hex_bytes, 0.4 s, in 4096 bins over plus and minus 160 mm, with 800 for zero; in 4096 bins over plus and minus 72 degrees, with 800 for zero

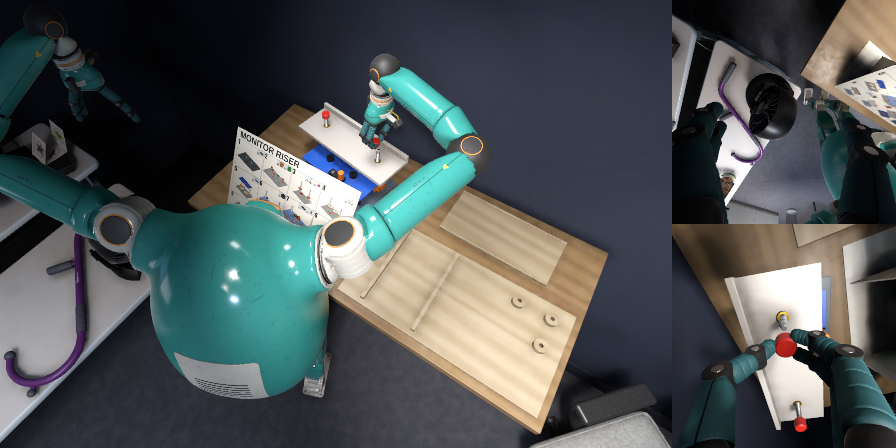R 95 820 809, -2 100 0, -78 -2 -63, 15, tips 0 -16 144, 12 15 146, -12 16 146. L -600 660 758, 1 100 -1, 99 -1 -14, 126, tips 0 75 145, 12 -74 147, -12 -74 147. Base. Camera 1876, -2 84 54, 100 3 0

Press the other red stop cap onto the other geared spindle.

87D7F488A7E67ED800FFF80080080080080080080080D802800800800800800800000800800800800800800800800800800800800
